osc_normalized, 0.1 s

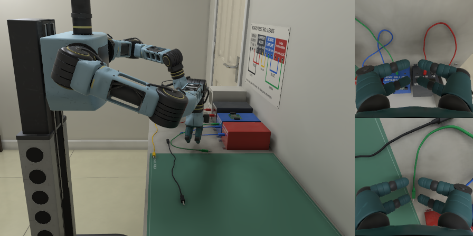R 444 9 30, 0 0 -100, 25 97 0, 14, tips 19 -16 109, 19 15 109, -19 14 108, -19 -15 109. L 441 259 113, 33 2 -94, 1 100 3, 12, tips 19 14 109, 19 -14 109, -19 -14 109, -19 14 109. Base. Camera 291 -1075 509, 8 94 -33, 100 -7 3

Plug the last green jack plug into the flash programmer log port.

[0.000, 0.000, 0.000, 0.000, 0.000, 0.000, 0.73, 0.000, 0.000, 0.000, 0.000, 0.000, 0.000, 0.000, 0.000, 0.000, 0.000, 0.000, 0.000, 0.000, 0.000, 0.000, 0.000, 0.000, 0.000, 0.78, 0.000, 0.000, 0.000, 0.000, 0.000, 0.000, 0.000, 0.000, 0.000, 0.000, 0.000, 0.000, 0.000, 0.000, 0.000]
